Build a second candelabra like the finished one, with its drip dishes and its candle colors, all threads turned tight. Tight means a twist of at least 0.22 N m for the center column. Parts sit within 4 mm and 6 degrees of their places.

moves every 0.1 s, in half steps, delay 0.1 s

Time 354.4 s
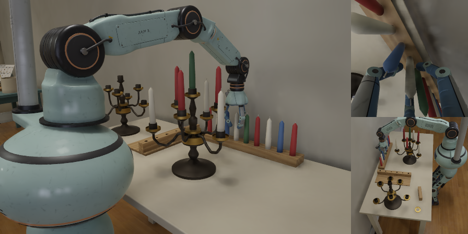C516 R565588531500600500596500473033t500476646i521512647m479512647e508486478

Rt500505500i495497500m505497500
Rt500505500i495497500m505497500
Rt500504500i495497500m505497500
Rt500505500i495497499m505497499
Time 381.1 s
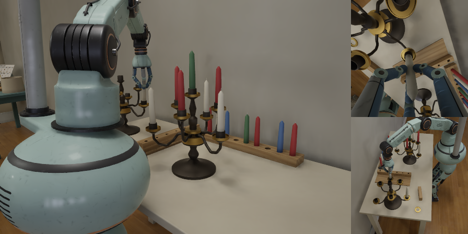C516 R460549576500600500596500471014t500486646i514509646m487508647e457466492

R500498500t500509496m515493491
hold
hold
hold
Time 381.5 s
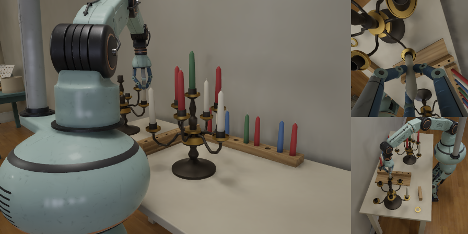C516 R460549576500600500596500471015t500486646i514509647m487508647e457466492

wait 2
Rt500507497i489494494m512495494
R500500500t500502499i496498498m504498498
Rt500499500i501501500m499501500
Rt500497500i503502500m497502500
Rt500495500i504502500m496502500
Rt500490500i507504500m492504500
Rt500492500i505502500m494503500
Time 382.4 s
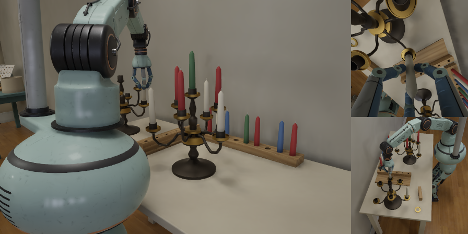C516 R460549576500600500596500471025t500480646i519511647m482510647e457467492

Ri503501500
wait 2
R500498500
R500492500
R500482500
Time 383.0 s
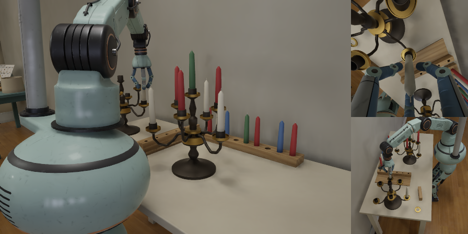C516 R460549576500600500596500471034t500475646i522512647m478512647e457466491

R500468500
R500454500
R500438500
R503428500
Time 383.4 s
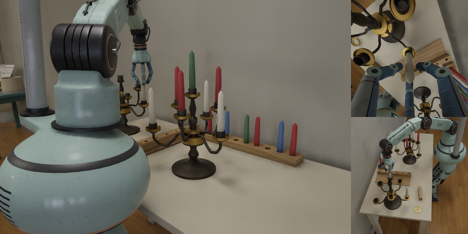C516 R460541576500600500596500471034t500475646i522512647m478512647e457463490

R511434494
R522444490500498500500
R542466479
R562486468498496501500
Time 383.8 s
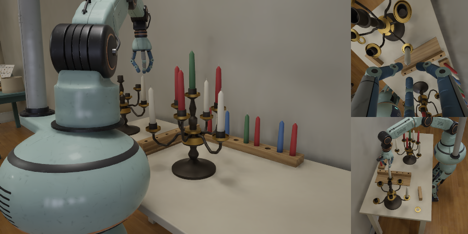C516 R463528574500600500596500472034t500475646i522512647m478512647e459457487

R583506457500494500500
R598520450500494500500
R604528445499494498500
R607530445499494498500
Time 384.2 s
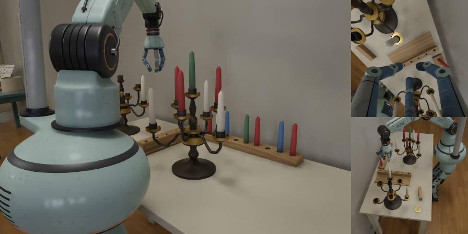C516 R482530565500600500597500476034t500475646i522512647m478512647e469449480

R604530448500494500500
R606530446500494500500
R607530445499494498500
R606530446499494498500
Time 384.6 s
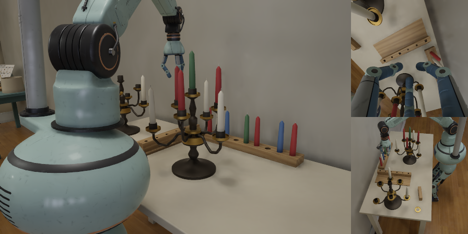C516 R502536554500600500598500480034t500475646i522512647m478512647e477446475

R606532446500494500500
R604532445500494500500
R607532445499494498500
R606530446499492498500
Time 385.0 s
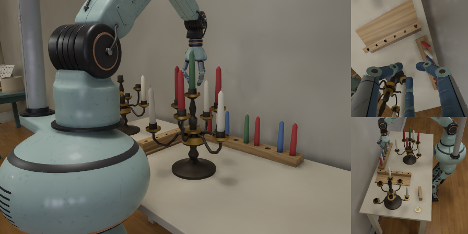C516 R525542542500600501599500484034t500475646i522512647m478512647e488447471

R606530446499492498500
R606530446500494500500
R606532446500494500500
R606532446499494498500
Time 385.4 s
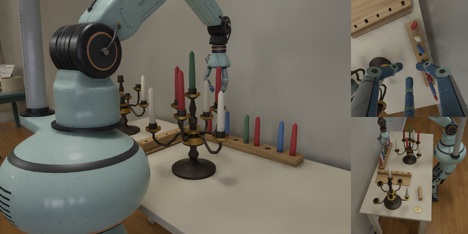C516 R551550529499600500600501490034t500475646i522512647m478512647e503454466

R604532448499494498500
R600534449
R585538455502496499500
R568540466500494497500
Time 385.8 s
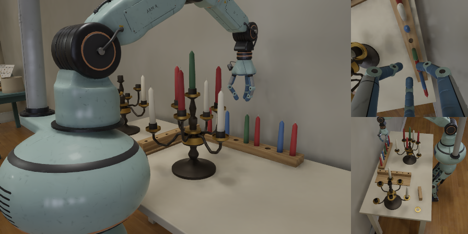C516 R573557518499600500600501494034t500475646i522512647m478512647e515465463

R547540478
R527538486
R512530493
R503520498500500500500
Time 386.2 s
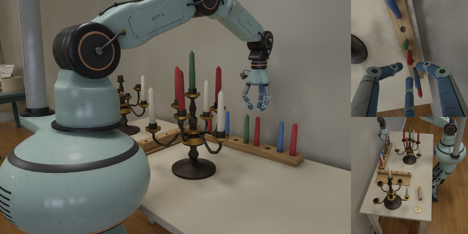C516 R582566513500600500600500496034t500475646i522512647m478512647e520472462

R500508500
hold
hold
R498510501
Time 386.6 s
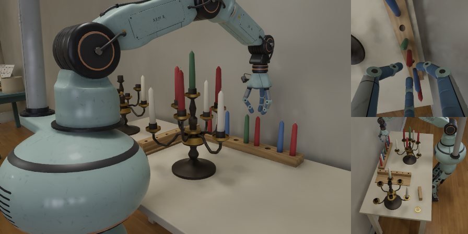C516 R582568513500600500600500496034t500475646i522512647m478512647e520473462

R498520501
R498540501
R500556503
R500566503
